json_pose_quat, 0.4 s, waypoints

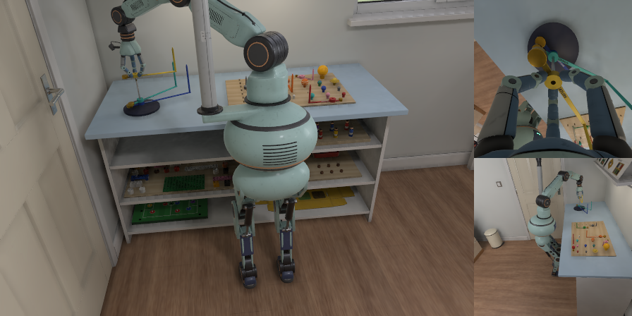R 409 511 954, 0 0 -100, 58 -81 0, 23, tips 0 -18 146, 17 10 146, -17 10 146. Base. Camera -1275 254 1536, 84 -9 -54, -14 -99 -5
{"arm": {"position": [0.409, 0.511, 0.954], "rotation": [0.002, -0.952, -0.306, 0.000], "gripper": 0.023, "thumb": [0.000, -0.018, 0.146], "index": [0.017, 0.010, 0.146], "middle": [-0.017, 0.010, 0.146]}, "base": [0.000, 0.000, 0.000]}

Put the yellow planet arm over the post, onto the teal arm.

{"arm": {"position": [0.409, 0.511, 0.903], "rotation": [0.002, -0.952, -0.306, -0.001], "gripper": 0.008, "thumb": [0.000, -0.002, 0.138], "index": [0.000, 0.000, 0.136], "middle": [0.003, -0.003, 0.134]}}
